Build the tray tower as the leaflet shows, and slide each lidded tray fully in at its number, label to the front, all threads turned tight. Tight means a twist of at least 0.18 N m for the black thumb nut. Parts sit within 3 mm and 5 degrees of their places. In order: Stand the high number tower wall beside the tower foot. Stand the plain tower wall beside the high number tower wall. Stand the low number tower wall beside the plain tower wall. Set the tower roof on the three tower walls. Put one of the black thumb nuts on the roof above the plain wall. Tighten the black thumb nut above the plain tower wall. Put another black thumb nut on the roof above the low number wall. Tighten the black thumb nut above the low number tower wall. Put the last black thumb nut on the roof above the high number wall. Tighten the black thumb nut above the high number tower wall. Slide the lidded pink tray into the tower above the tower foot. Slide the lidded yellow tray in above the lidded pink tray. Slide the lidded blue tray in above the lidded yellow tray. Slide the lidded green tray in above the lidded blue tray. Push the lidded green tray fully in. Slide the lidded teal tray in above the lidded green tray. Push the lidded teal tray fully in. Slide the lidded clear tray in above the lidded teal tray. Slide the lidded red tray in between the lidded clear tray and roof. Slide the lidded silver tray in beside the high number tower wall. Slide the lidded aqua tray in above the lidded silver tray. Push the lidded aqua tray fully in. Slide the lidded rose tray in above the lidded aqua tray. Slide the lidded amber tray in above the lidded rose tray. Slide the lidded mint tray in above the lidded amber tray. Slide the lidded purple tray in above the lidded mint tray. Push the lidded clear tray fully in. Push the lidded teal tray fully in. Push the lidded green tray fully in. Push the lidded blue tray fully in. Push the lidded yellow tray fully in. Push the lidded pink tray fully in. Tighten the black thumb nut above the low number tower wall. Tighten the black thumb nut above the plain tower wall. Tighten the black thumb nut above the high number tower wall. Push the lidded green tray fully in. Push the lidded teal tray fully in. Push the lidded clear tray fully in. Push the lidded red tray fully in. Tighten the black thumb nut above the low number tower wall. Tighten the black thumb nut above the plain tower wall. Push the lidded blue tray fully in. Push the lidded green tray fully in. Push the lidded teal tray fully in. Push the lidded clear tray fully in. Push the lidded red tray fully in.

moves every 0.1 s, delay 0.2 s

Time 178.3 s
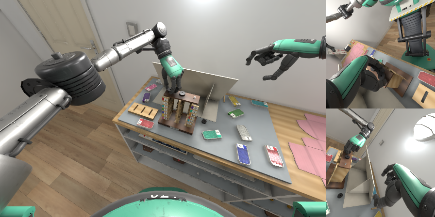C548 R582552343478594526439466572041t515509617i515586618m506544575r490540566l478539559e627533234 L506579352501600500443501582019t515470624i524437625m506436625r490458557l478459552e454533304 E500545

Lt500501500i500498500m500498500
Lt500501500i500497500m500497500
Lt500502500i500497500m500497500l500501501
Lt500505500i500495500m500496500r499500503l500500502
Lt499504500r499501504l500501503
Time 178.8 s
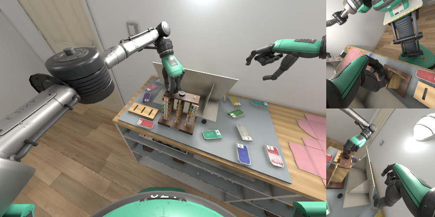C548 R582552343478594526439466572041t515509617i515586618m506544575r490540566l478539559e627533234 L506578352500600500445500584024t516472624i524434625m506433626r491458557l478459552e457533304 E500545

Li500497500
Lr500501505l501502504
L499500500501492500500t500501500
L500500500501477500500r500500504l501501503
L499500500500466500500r500500502
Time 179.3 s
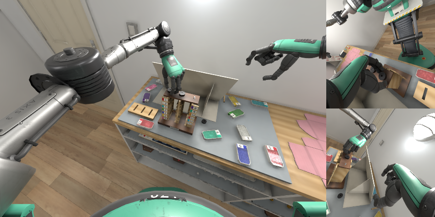C548 R582552343478594526439466572041t515509617i515586618m506544575r490540566l478539559e627533234 L506578352500600500444500583032t515477624i524430625m506430626r490460562l478461556e456533304 E500545

L498499500500459499500r500500502l500500502e441502498
L499499499500451499500
L500499499500446499500e441492487
L500500499501446499500
L500499499501449499500e464473485
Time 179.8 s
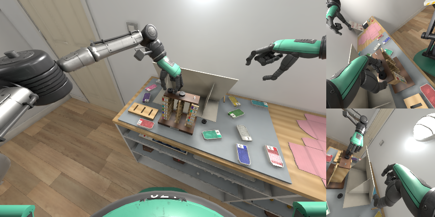C548 R582552343478594526439466572041t515509617i515586618m506544575r490540566l478539559e627533234 L506579353498600500403498525033t515477624i524430625m506430626r490460566l479461559e429534304 E500545

L501499499500453498500
L500499499500457498500e490466490
L500500499500458499500t500495500i500505500m500505500
L500500500500457500500m500506500e508475497
L501500500500457500500t500495500i500505500m500506500e512496504
